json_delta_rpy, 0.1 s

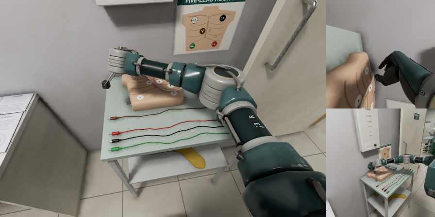R 749 21 106, 45 -49 -75, 83 55 13, 9, tips 15 30 124, 15 64 125, 6 43 75, -10 40 66, -21 39 60. Base. Head -10 50. Camera 130 -15 528, 63 -11 -77, -17 -99 0

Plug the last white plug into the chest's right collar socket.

{"arm": {"position": {"x": 0.2, "y": -1.7, "z": 2.3}, "rotation": {"roll": 4.9, "pitch": 0.0, "yaw": -4.1}, "grip": 0.10}}
